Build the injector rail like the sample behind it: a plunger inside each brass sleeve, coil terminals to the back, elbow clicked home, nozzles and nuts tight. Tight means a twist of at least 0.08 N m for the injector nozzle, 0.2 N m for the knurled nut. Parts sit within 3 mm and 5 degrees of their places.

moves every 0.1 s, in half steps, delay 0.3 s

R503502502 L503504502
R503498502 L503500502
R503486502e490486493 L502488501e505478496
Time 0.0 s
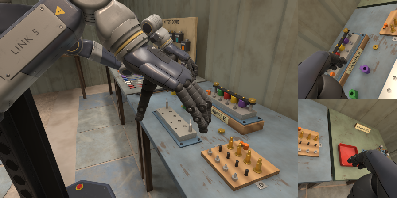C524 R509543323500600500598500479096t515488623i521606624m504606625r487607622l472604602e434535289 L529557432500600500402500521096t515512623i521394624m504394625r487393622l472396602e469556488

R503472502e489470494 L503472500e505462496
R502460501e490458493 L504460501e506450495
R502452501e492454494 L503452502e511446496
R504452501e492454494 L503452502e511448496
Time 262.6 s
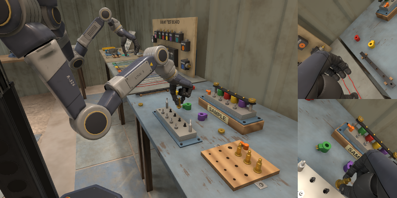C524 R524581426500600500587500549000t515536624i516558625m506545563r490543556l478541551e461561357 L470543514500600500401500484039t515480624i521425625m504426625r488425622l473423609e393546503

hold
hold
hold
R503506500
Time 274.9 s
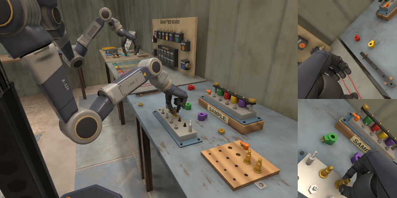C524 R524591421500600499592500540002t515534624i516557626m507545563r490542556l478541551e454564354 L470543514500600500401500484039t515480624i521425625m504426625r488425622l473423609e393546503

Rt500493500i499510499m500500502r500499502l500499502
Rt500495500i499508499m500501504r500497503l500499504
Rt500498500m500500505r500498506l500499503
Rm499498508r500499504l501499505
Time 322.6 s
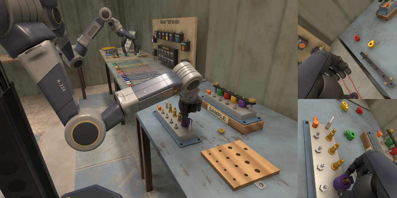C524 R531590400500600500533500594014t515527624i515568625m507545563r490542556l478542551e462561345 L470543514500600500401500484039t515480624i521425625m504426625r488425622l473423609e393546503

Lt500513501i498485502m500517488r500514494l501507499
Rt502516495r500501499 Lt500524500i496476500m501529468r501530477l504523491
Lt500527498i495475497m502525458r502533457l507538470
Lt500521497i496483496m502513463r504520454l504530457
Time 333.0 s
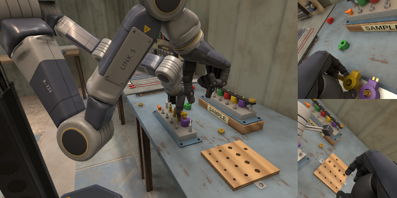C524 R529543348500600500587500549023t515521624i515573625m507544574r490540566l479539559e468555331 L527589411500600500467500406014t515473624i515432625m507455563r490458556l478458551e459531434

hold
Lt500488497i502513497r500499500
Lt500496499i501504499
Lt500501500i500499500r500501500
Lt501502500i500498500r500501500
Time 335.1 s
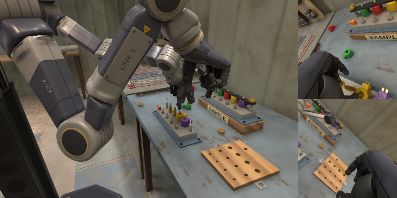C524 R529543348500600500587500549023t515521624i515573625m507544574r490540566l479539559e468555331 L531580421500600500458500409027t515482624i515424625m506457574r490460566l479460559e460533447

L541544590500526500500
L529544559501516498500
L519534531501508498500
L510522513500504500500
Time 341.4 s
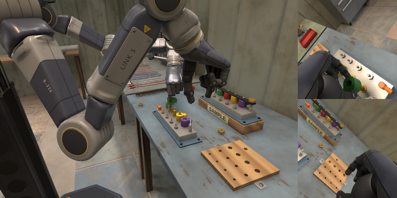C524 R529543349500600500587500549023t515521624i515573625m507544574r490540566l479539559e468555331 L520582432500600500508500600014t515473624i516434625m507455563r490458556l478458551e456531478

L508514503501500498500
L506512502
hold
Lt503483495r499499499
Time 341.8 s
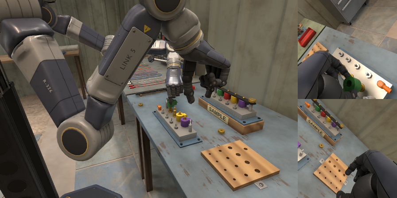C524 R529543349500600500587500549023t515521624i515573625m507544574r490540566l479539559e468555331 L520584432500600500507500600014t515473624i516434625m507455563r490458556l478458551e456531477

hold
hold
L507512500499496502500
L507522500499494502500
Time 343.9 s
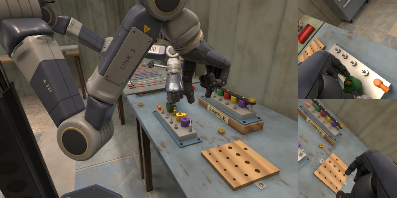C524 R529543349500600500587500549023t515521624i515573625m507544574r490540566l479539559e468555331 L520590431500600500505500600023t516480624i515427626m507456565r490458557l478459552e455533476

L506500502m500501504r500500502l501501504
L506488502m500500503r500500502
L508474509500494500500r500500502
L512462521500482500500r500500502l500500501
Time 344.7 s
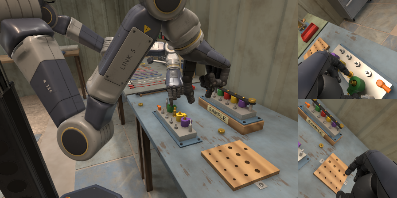C524 R529543349500600500587500549023t515521624i515573625m507544574r490540566l479539559e468555331 L521582434500600500495500600027t515482624i515424626m506456574r490460564l479461559e452533482

L543504604500402500500
L541504603500402500500
L541504603500402500500
L541504603503402500500e472510514
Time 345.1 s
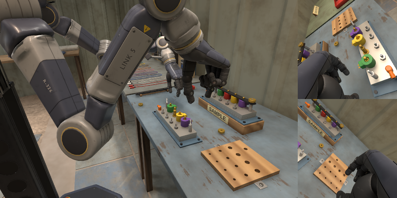C524 R529543349500600500587500549023t515521624i515573625m507544574r490540566l479539559e468555331 L528581454499600500436500577027t515482624i515424626m506456574r490460566l478461560e441539491

L541506603502402501500e487504508
L543508604502402501500e504498498
L542518601502406501500e517494490
L539532591503412500500e526490485
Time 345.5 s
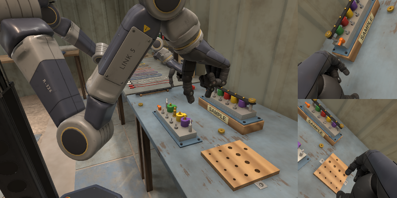C524 R529543349500600500587500549023t515521624i515573625m507544574r490540566l479539559e468555331 L535581476500600500401500513027t515482624i515424626m506456574r490460566l478461560e437540493

L532540571503430500500
L522536544503458500500
L513528522503480502500
hold
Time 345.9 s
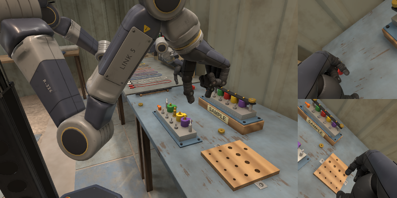C524 R529543349500600500587500549023t515521624i515573625m507544574r490540566l479539559e468555331 L543585497500600499414500449027t515482624i515424626m506456574r490460566l478461560e445536488

hold
hold
hold
hold
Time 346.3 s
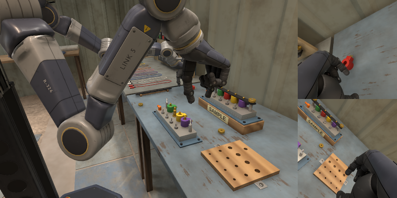C524 R529543349500600500587500549023t515521624i515573625m507544574r490540566l479539559e468555331 L544588501500600500422500437027t515482624i515424626m506456574r490460566l478461560e448535487

L507508500
hold
hold
L506506502
hold
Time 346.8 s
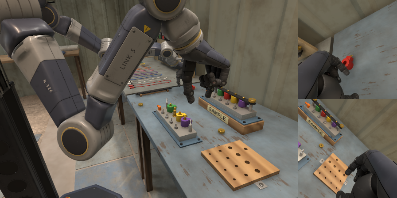C524 R529543349500600500587500549023t515521624i515573625m507544574r490540566l479539559e468555331 L544589501500600500422500437027t515482624i515424626m506456574r490460566l478461560e448535486

B501501500
B508504500
B521511500
B533518500
B539521501
B540519501
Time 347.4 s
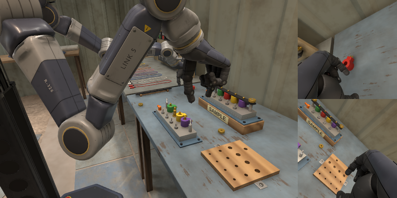C524 R531543351500600501587500549023t515521624i515573625m507544574r490540566l479539559e471555334 L546588503500600501422501437027t515482624i515424626m506456574r490460566l478461560e451535489

B529513499
L480482487
hold
hold
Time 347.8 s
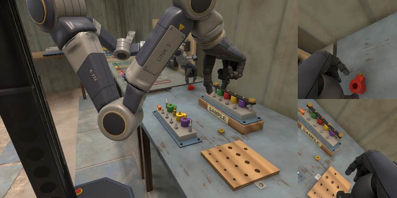C524 R547544367499600499587502550023t515521624i515573625m507544574r490540566l479539559e481556347 L562592519498600500422498437027t515482624i515424626m506456574r490460566l478461560e460537504

hold
hold
hold
hold
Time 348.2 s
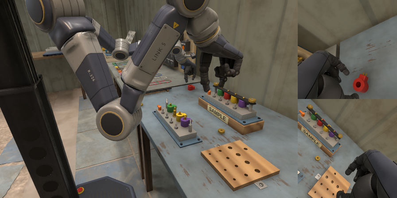C524 R542542363500600501587499549023t515521624i515573625m507544574r490540566l479539559e480556347 L558588515500600501422501437027t515482624i515424626m506456574r490460566l478461560e459537503

hold
hold
hold
L500510497500502500500
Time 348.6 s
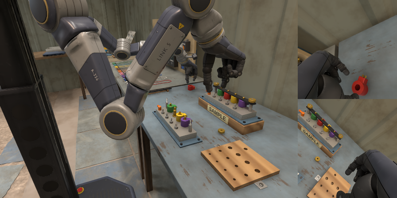C524 R544543365500600500587500549023t515521624i515573625m507544574r490540566l479539559e481556347 L559590517499600500422500437027t515482624i515424626m506456574r490460566l478461560e459537503

L501518498498506499500
L500524497
L498528499
L498528499
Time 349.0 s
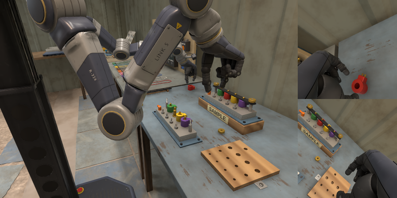C524 R544543365500600500587500549023t515521624i515573625m507544574r490540566l479539559e481556347 L559591516500600500421500439027t515482624i515424626m506456574r490460566l478461560e459538503

L498526499
L500520497
L497514498
L497508498
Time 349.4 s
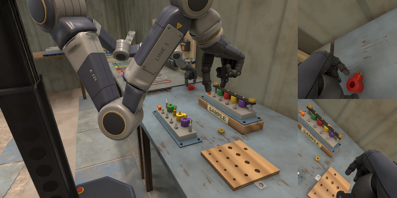C524 R544543365500600500587500549023t515521624i515573625m507544574r490540566l479539559e481556347 L559597516500600500421500439027t515482624i515424626m506456574r490460566l478461560e459538502

hold
L498500499
hold
hold
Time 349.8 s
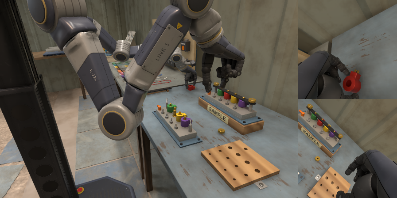C524 R544543365500600500587500549023t515521624i515573625m507544574r490540566l479539559e481556347 L559599516500600500420500439027t515482624i515424626m506456574r490460566l478461560e459539501

hold
L498498499
L494496498
L494496498
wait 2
Lt500498500i500502500
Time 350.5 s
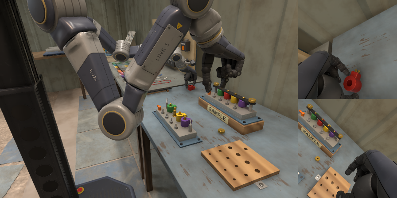C524 R544543365500600500587500549023t515521624i515573625m507544574r490540566l479539559e481556347 L558598516500600500421500439027t515482624i515424626m506456574r490460566l478461560e458539502

Lt500495500i500505500
hold
Lt499495500i499505500
Lt499496500i499506500
Lt500496500i500506500
Lt500496500i500507500
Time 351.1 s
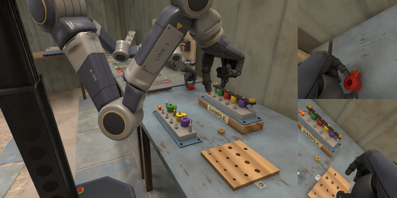C524 R544543365500600500587500549023t515521624i515573625m507544574r490540566l479539559e481556347 L558598516500600500421500439020t515477624i515429626m507456574r490460566l478461560e458539502

Lt501495499i501506499
Lt501489497i502511496m500500497r500500498l501500498
Lt502482495i503517494r500500497
Lm500500497l501500497
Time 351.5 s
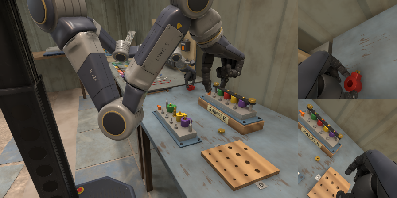C524 R544543365500600500587500549023t515521624i515573625m507544574r490540566l479539559e481556347 L558598516500600500421500439017t515476625i515433626m507456574r490460566l478461560e458539502

L498490499t502482495m500500497r500500497
L498476499m500500497r500500497l501500497
L498452493m500500497
L493428485500498500500m500500497r500500497l500500498
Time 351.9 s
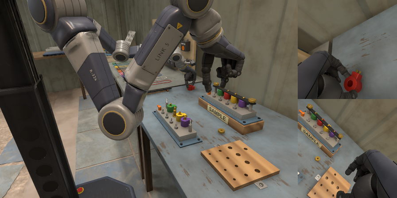C524 R544543365500600500587500549023t515521624i515573625m507544574r490540566l479539559e481556347 L558597516500600500421500439015t515475624i515434625m507456571r490460563l479461557e458539502

L483416463500494500500m500500497l500500498
L473418433502488501500e500496503
L463440403502484501500m500500497r500499498l500499498e504502491
L455464382500482500500
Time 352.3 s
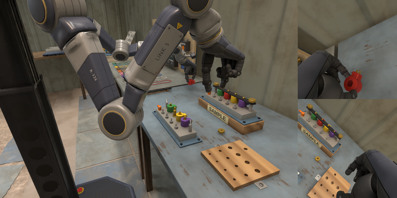C524 R544543365500600500587500549023t515521624i515573625m507544574r490540566l479539559e481556347 L557583512500600500422500438014t515474624i515434625m507456567r490460559l479461554e457539504

L451486372499480502500
L449498370500480503500m500499498r499499499l500499499
L451502372500480503500
L451502372500480500500e526504445
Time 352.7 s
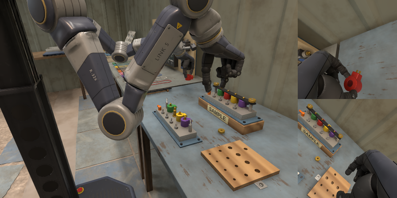C524 R544543365500600500587500549023t515521624i515573625m507544574r490540566l479539559e481556347 L548574489501600500431500428014t515474624i515434625m507456564r490459558l479460552e458542499

L449502370500480500500r500499499l500499499e528498439
L449504370499480502500e531496428
L451504372499480502500e529494420
L453502376500480500500e527490416
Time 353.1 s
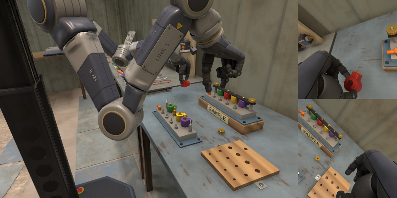C524 R544543365500600500587500549023t515521624i515573625m507544574r490540566l479539559e481556347 L538574462501600500442501418015t515474624i515434625m507455563r490459557l478459552e462544487

L461500401500484500500
L472500437499490502500
L482500457499494502500e515484473
L485500459500496500500e540450500
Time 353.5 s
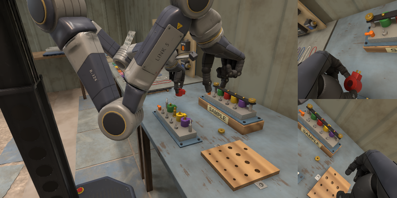C524 R544543364500600500587500549023t515521624i515573625m507544574r490540566l479539559e481556347 L528574436501600500454501411015t515474624i515434625m507455563r490458556l478458551e467543470

L485502467500494500500e547438507
L486502472500492500500e532452497
L485502467499494502500e520468483
L485500469499496502500e516474482
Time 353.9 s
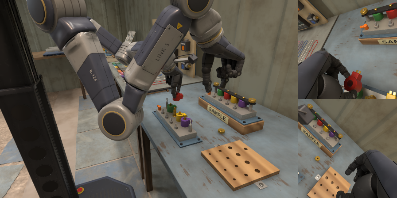C524 R544543364500600500587500549023t515521624i515573625m507544574r490540566l479539559e481556347 L525574427501600500459501409015t515474624i515434625m507455563r490458556l478458551e473535467

hold
hold
hold
hold
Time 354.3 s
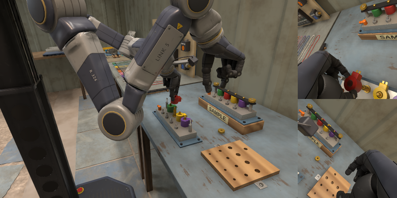C524 R544543364500600500587500549023t515521624i515573625m507544574r490540566l479539559e481556347 L523574421500600500462500408015t515474624i515434625m507455563r490458556l478458551e476530464

hold
hold
L497502500
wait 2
L502510501500494500500
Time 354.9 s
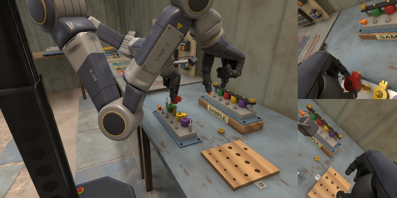C524 R544543364500600500587500549023t515521624i515573625m507544574r490540566l479539559e481556347 L523574421500600500462500408015t515474624i515434625m507455563r490458556l478458551e476530464

L504522501500488500500
L502526501
L497524500
L497522500
L497518500501498498500
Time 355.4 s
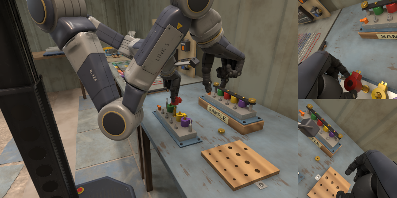C524 R544543364500600500587500549023t515521624i515573625m507544574r490540566l479539559e481556347 L523577421500600500466500406015t515474624i515434625m507455563r490458556l478458551e476531463

L497514500t503482495r500499499
L498510499
L500510500
L499510502
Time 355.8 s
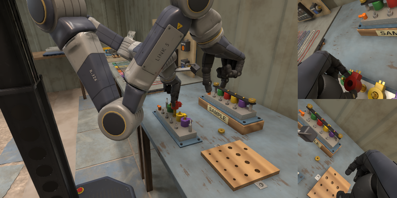C524 R544543364500600500587500549023t515521624i515573625m507544574r490540566l479539559e481556347 L523582422500600500467500405015t515474624i515434625m507455563r490458556l478458551e475532462

L497508500
hold
hold
hold
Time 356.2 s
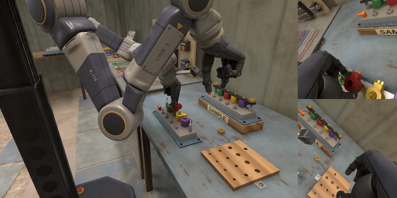C524 R544543364500600500587500549023t515521624i515573625m507544574r490540566l479539559e481556347 L523584422500600500467500405015t516474624i515434625m507455563r490457555l478458551e474533462

L497510500500504500500
L497518500499506502500
L497522500
L497520500
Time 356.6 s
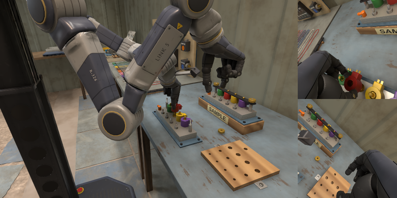C524 R544543364500600500587500549023t515521624i515573625m507544574r490540566l479539559e481556347 L523585421500600500466500406015t516474624i515434625m507455563r490457555l478458551e474533462

L497516500
L498512499
hold
hold
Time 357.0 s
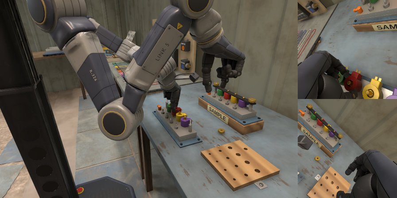C524 R544543364500600500587500549023t515521624i515573625m507544574r490540566l479539559e481556347 L523589422499600500465500406015t516474624i515434625m507455563r490457555l478458551e473535462

hold
Lt501491498i501508498
Lt500499500i500501500
Lt500502500i500499500
Lt500503500i500498500
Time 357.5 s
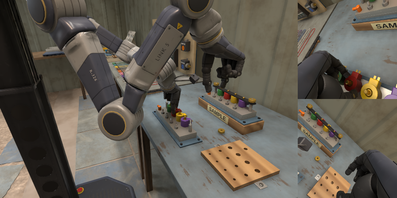C524 R544543364500600500587500549023t515521624i515573625m507544574r490540566l479539559e481556347 L523589421499600500465500406015t516474624i515433625m507455563r490457555l478458551e473535462

Lt500504500i500497500
Li500497500
Lt500502500m500501502r500501502l500501501
Li500498500m500501506
